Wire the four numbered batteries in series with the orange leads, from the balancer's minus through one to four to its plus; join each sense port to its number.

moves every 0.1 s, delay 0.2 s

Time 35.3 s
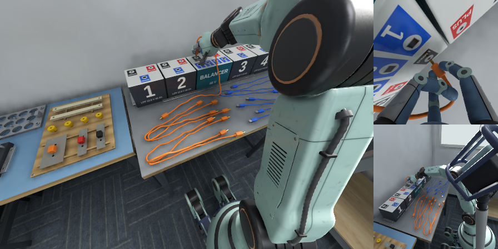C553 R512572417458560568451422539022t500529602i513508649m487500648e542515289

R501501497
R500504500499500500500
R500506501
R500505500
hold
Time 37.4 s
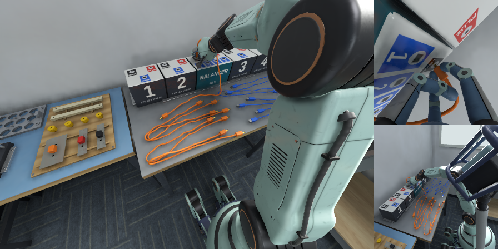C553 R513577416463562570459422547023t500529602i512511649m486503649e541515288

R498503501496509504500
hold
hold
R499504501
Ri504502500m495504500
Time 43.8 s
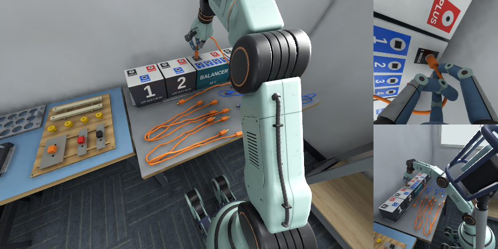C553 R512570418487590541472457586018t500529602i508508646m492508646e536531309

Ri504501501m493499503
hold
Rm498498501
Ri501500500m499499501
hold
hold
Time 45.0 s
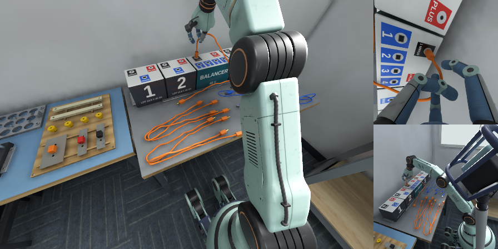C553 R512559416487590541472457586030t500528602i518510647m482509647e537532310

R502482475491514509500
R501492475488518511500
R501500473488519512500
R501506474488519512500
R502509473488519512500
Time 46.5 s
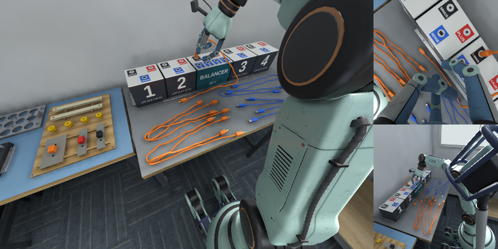C553 R512559379456589512565522573031t500529602i518510647m482510647e543513284

R498523484488519512500
R498523485488519512500
R498522485489518511500
R497524486489519511500
R497524487489519512500
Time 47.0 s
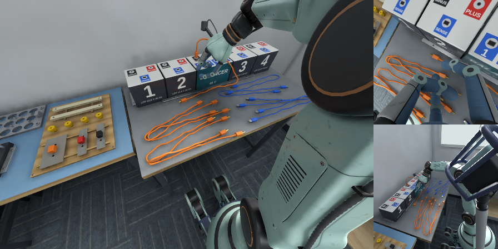C553 R511571370441580513577551539031t500529602i518510647m482510647e543509275

R496524488489518512500
R495525488488519511500
R494526490488519511500
R493526492490517511500
R492526495494510506500
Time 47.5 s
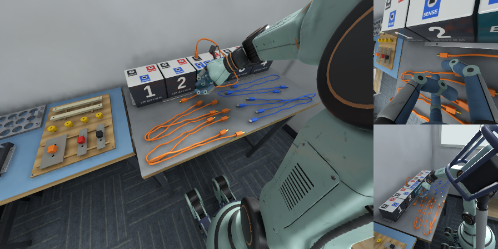C553 R509584363430569520570571498031t500529602i518510647m482510647e543508270

R492523498
R494514500
R498505500500500500500
hold
hold
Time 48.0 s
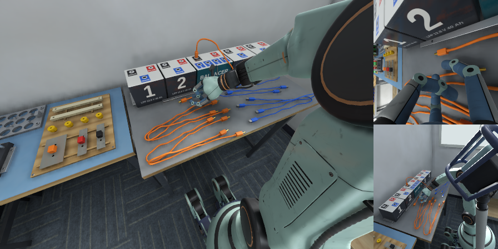C553 R505596361427564524561577480031t500529602i518510647m482510647e543508272

Ri510506500m490506500
hold
Ri508505500
hold
hold
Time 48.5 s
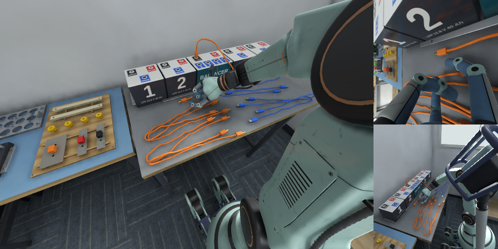C553 R505596361427564524561577480043t500529602i526515647m474515647e543508272

hold
hold
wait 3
R494502503500501500500
R487504507500503500500
R482507510500504500500
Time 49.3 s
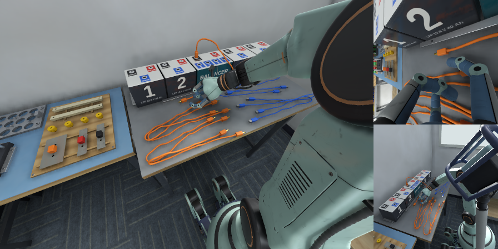C553 R505596361427564524561577480046t500529602i528516647m472516647e543508272

R479509511500504500500
R479512512500503500500
R481515511500503500500
R487514507
R493513502
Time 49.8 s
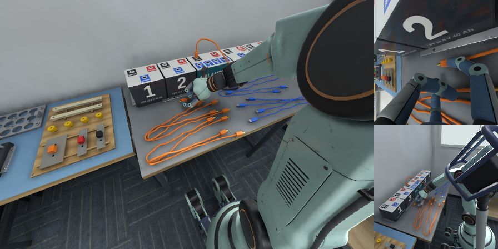C553 R496599365429564528560577477046t500529602i528516647m472516647e542510276

R499509496i499508501
R504505490499500500500i496515501
R507503486i495518502
R508504485i496518502
R507505485i499520503
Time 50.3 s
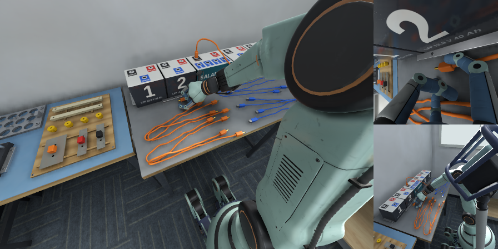C553 R492604366429564530559577476046t500529602i532507646m472516647e541511278

R507506486i501521503
R505505490i503522503
Ri505523503
Ri506524503
Ri507524503
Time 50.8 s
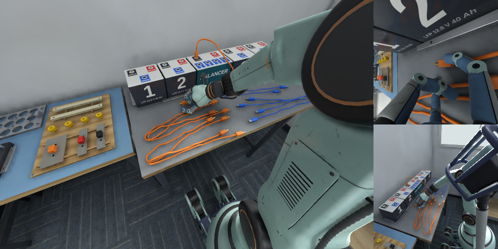C553 R496604361429564531559577477046t500529602i531506646m472516647e542509274

Ri509525503
Ri510526503
hold
Ri511527502
R499507502497497501500
R499508504497493500500i511527503
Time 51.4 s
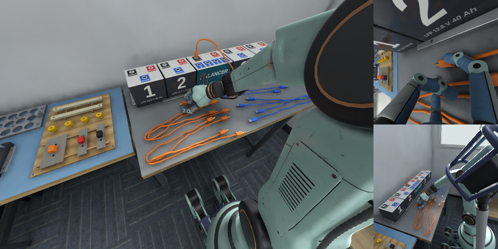C553 R496604360430564531560577477047t500529602i532507646m472516647e542509273

R500509507497490500500i509522503
R499510507496487501500
R499509507496485501500
R499506508497485500500
R498507507497487500500
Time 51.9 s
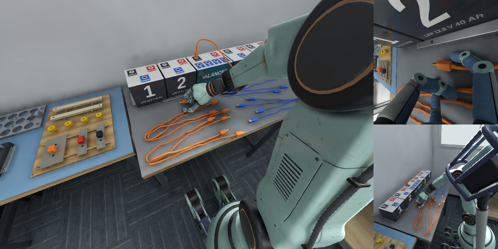C553 R495605362426564520562577484053t500529602i540516647m471515647e542512281

R498507506498489501500i506515502
R498507503498493501500
hold
hold
hold
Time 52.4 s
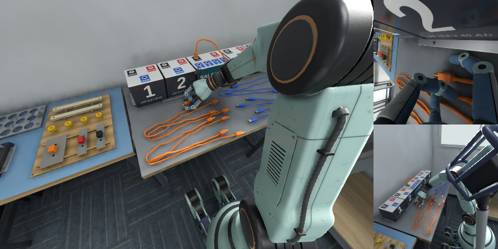C553 R495606365424565503565576496052t500529602i536515646m470514647e542516290

Ri507518502
hold
Ri491510502m505500500
Ri485510502
hold
hold
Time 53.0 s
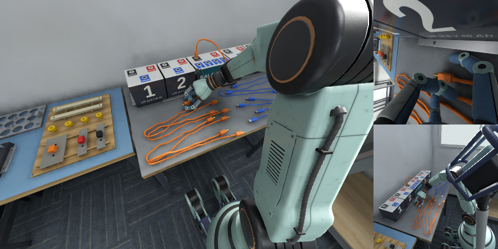C553 R495606365424565503564576497052t500529602i537515646m470514647e542516291

Ri491512501m508502499
Ri491512500m511503498
Ri491511500
Ri491511500m505502499
Ri491511501m501501500
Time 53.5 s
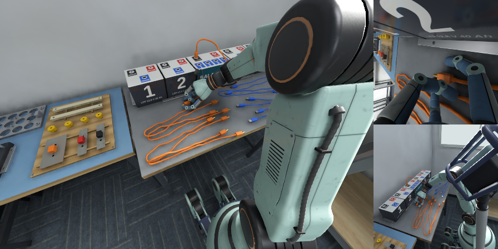C553 R495606365424565502564576496042t500529602i526512648m473513647e542517291

Ri491511500
Rm500501500
Ri494511500
hold
R500501499
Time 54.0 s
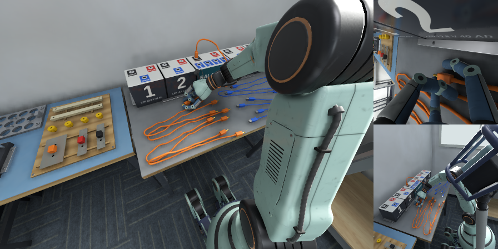C553 R495606365424565502564576496037t500528602i519511647m475512646e542517291

R500493499
R503485498i497510501
R509479495500502499500
R515481493500505497500
R518487491499509494500
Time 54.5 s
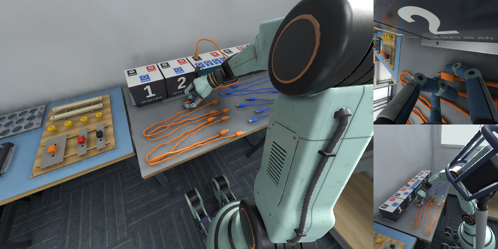C553 R496602364424565502565576496040t500529602i515522648m475514646e543516289

R519492491499511492500
R520495491499512492500
R518496492499511493500
R514497493499509494500
R509498496500506495500
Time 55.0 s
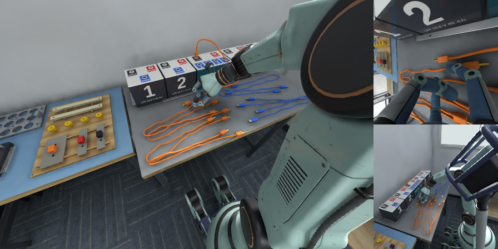C553 R506596360433573514571568482040t500529602i515523648m475514646e543510275

hold
R501500500
hold
hold
Ri512498499m497502500
Ri513495499
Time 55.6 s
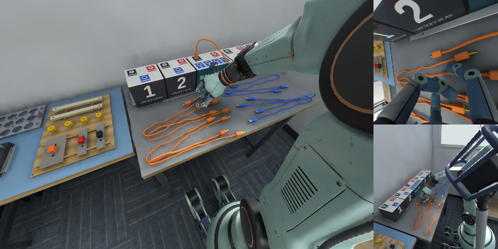C553 R510596359439577519573564477040t500529602i515523648m475514646e543508269

Ri511495499
Ri505496499
hold
hold
Ri501500500
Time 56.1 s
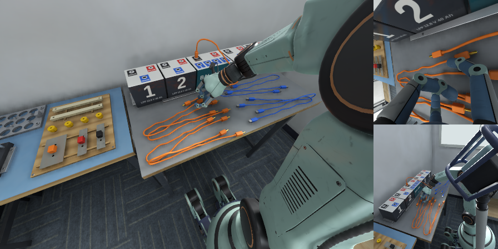C553 R510596359439577519573564477045t500528602i527516647m472516646e543508269

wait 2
R494502502
R487505504
R480508505
R478510506500501500500
R477514506
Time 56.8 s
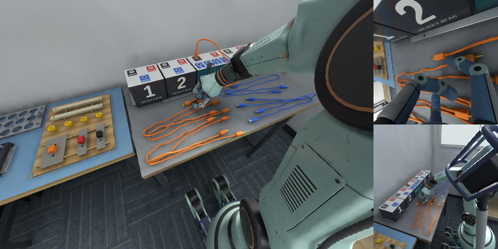C553 R506597360439577519573564477046t500528602i528516647m472516646e543508270

R480516506
R486515504
R494513500i500504500
R500510495i498509501
R504506491i495515501
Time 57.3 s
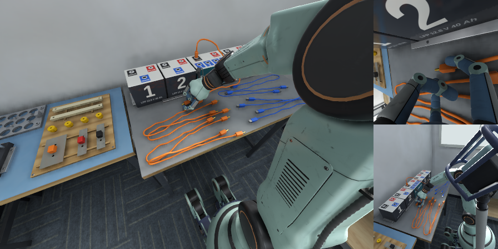C553 R496604363439577519573564477045t500529602i530511646m472516646e542510276

R507503489i494516502
R508504487i494516503
R507506487i495517504
R506506489i497519504
R505505491i497519504m499501501
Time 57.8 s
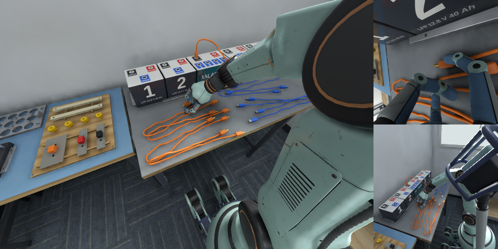C553 R498604359439576521573565478046t500529602i532505646m473515646e542509273

Ri498519503
hold
Ri498515502
hold
R502505500497497502500
R502504502498493503500
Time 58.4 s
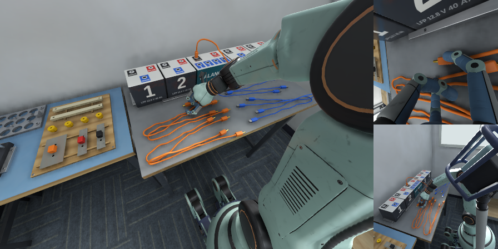C553 R500604357439576521573565478046t500529602i534503647m473515646e542508271

R502503504498489505500
R501502506498486506500
R501503508498485506500m500501500
R501503508498484506500
R501503508498485506500
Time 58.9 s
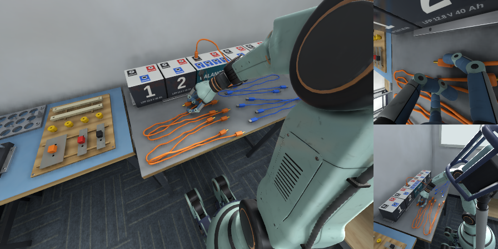C553 R500604359431572508571570491045t500528602i530506647m472515647e542511279

R501504507499486506500i500511502
R502507505499490505500i499509501
R502509504500495502500i499507500
R500509503i500510501
Ri500513501
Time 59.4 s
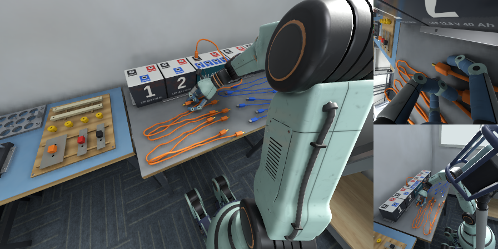C553 R500605362424565490565576506047t500529602i530514648m469511646e544518293

hold
R499506500i500514501
hold
Ri499516501
Ri490510500m509504500
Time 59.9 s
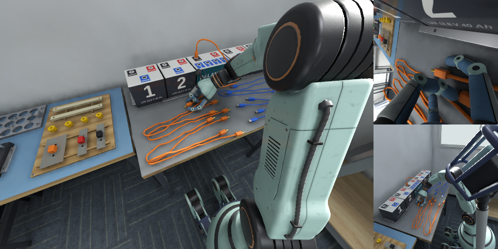C553 R500606362425565490565576506046t500529602i529513647m468509646e544519295

Ri485510499
Ri481509498
Ri483510497
Ri490510498
Ri501509500
